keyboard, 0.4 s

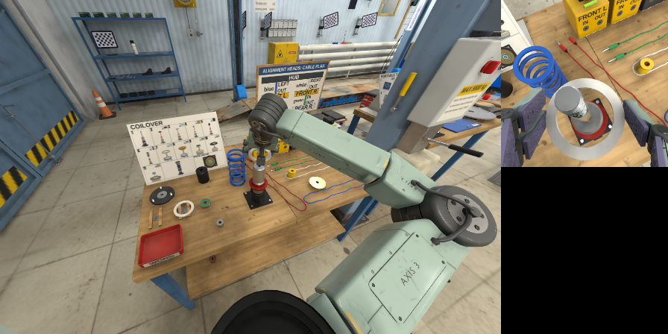R 35 356 497, -1 81 58, 99 7 -8, 82. Base. Head 17 41. Camera 624, 0 66 76, 100 0 0

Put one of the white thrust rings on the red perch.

> f31 s1 x13
